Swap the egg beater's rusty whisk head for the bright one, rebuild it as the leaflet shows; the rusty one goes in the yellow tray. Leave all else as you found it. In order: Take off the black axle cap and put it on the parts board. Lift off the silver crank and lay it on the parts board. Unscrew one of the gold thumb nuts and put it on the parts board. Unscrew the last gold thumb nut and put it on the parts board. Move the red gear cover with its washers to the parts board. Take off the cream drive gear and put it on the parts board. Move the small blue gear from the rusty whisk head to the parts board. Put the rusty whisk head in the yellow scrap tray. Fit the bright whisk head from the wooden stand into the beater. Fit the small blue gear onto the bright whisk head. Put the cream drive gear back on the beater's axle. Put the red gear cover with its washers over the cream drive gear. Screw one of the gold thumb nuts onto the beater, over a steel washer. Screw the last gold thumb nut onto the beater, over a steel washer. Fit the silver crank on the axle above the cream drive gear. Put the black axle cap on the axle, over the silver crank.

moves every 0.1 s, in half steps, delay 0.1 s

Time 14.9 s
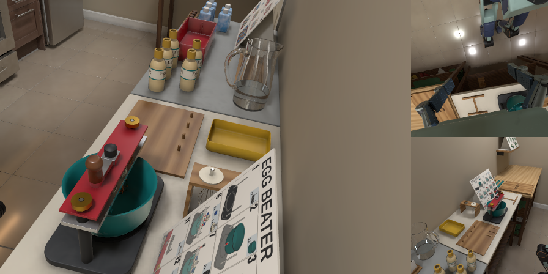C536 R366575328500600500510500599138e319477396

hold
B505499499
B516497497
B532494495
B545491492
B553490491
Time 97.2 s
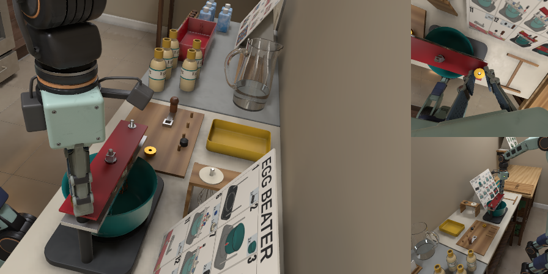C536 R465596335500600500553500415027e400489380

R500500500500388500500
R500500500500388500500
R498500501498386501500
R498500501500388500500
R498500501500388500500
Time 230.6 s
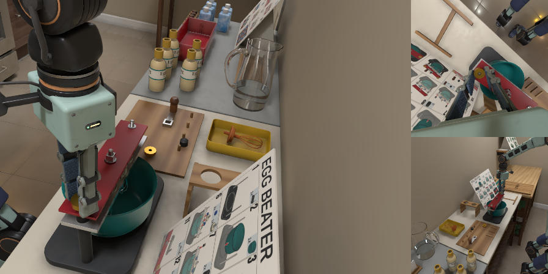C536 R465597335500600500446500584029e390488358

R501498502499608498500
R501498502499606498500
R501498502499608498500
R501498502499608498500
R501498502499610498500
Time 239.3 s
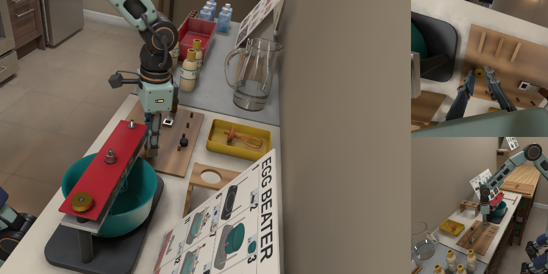C536 R481629412500600500464500593027e417502385

R500400500
R498398501
R500398500
R499404498501496502500
R496422493501474502500
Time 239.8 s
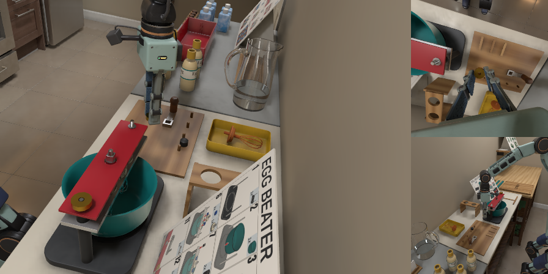C536 R481602412501600500464500593027e405493384

R493446488498450501500
R492464481498430501500
R489474478498416501500
R490484475500410500500
R488490476501408502500
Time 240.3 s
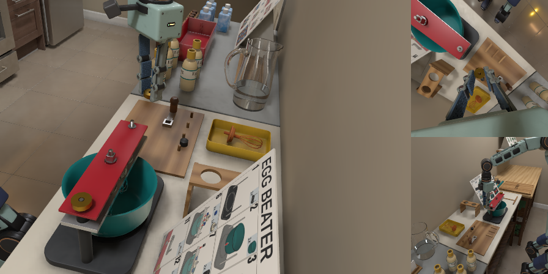C536 R479590407501600500419501558027e400490379

R488494476500408503500
R488494476498408501500
R488494476500408500500e490498469
R488496476500408500500
R490498475500408500500
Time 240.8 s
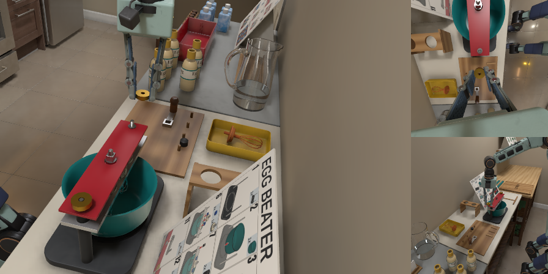C536 R476588401500600500403500477027e397489371

R490496475500406500500
R488496476498408501500
R488496476498410501500
R488496476500408500500
R488498476501408502500
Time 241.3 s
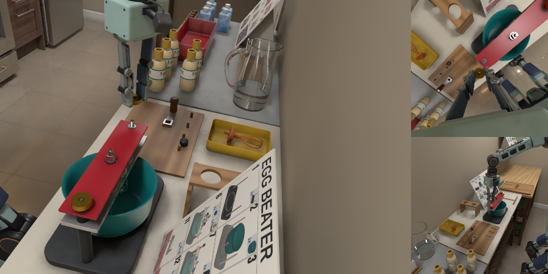C536 R473587394500600500455500411027e394488364

R488500476500412500500
R491504479498422501500
R493508485498442501500e500508472
R496510493501464502500e504512471
R499506496500484500500e503508482
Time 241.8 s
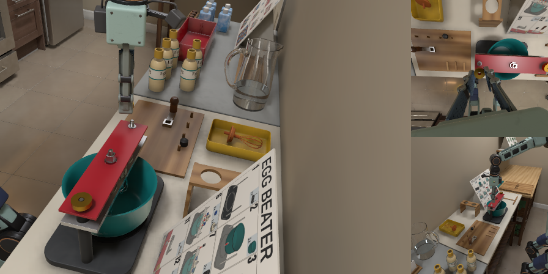C536 R470588389500600500521500402027e393490357

R499502498
R498500501500500500500
hold
R500500500
R508506501
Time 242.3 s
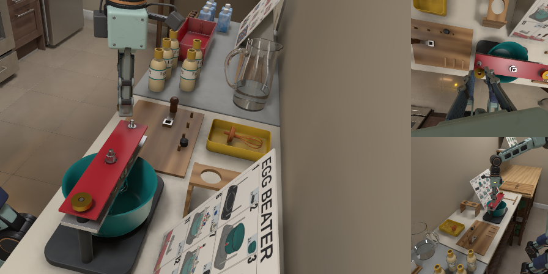C536 R470588389500600500526500403027e393490356

R514510501e518514488
R517512502e522518482
R516512500e520518483
R510512502
R504512502
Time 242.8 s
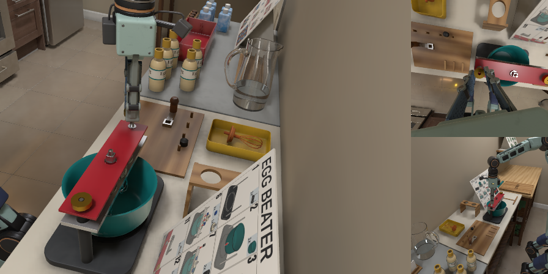C536 R474591389500600500526500403027e398494353

R500512500
R499514498
R499516498
R500516500
hold
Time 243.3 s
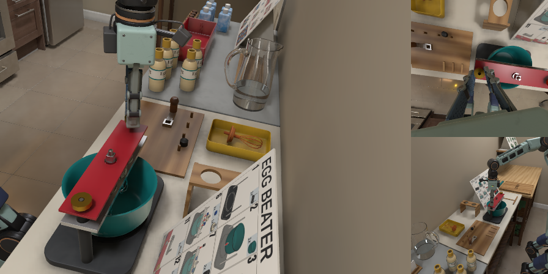C536 R474595389500600500526500403027e399495352

hold
R500502500500546500500
R500502500500592500500
R500502500499612498500
R500502500499612498500
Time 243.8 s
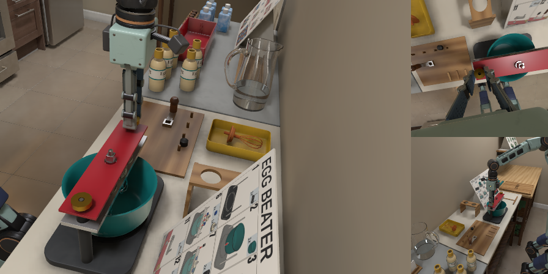C536 R474596389500600500472500404027e398493358

R500502500500612500500
R500502500500612500500
R501502502499614498500
R501502502499614498500
R501500502499612498500
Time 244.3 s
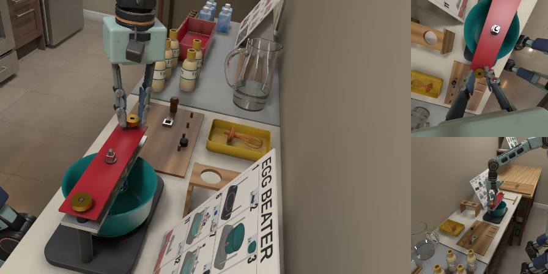C536 R474596389500600500403500476027e397489366

R501500502500612500500
R501500502500610497500
R501500502500610497500
R501500502500612500500
R501500502500612500500
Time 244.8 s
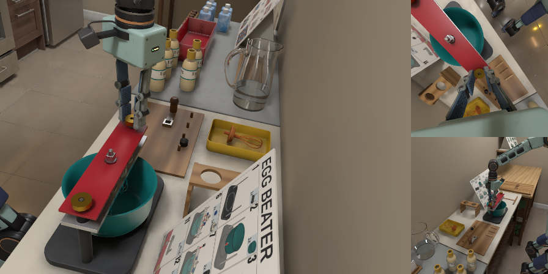C536 R474596389500600500424500565027e396488372

R501500502500612497500
R501500502502612499500
R501500502500612500500
R501498502500612500500
R501498502502612499500
